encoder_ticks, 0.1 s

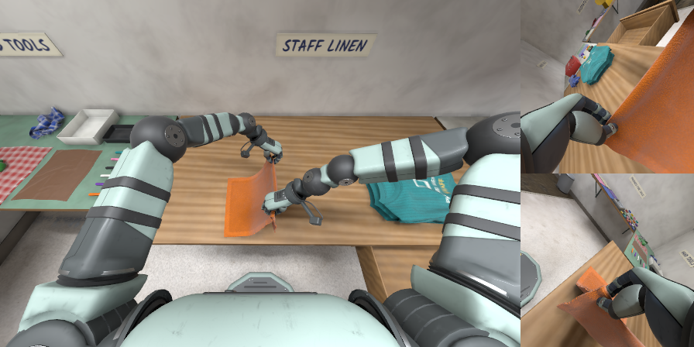R joints 118 34 44 128 17 -4 -92, 353 -45 965, 0 0 -100, 2 100 0, 1, tips 13 36 102, 14 50 105, 4 50 105, -10 44 102. L joints 106 -3 29 58 -13 -42 -73, 571 -48 964, 1 0 -100, 2 100 0, 1, tips 13 -37 102, 15 -51 105, 3 -49 105, -11 -44 102. Torso joints 796. Base. Head 0 55. Camera 128 -1 1518, 57 0 -82, 0 -100 0
3392,2432,2554,3501,2236,2003,1002,1,13,36,102,14,50,105,4,50,105,-10,44,102,3252,2016,2377,2708,1902,1566,1222,1,13,-37,102,15,-51,105,3,-49,105,-11,-44,102,796,0,0,2048,2048,2674

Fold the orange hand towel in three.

3440,2446,2563,3516,2251,1970,1032,0,16,58,91,16,32,98,4,41,102,-10,44,102,3283,2018,2386,2717,1904,1548,1240,0,16,-57,91,16,-33,98,4,-42,102,-11,-44,102,796,0,0,2048,2048,2672
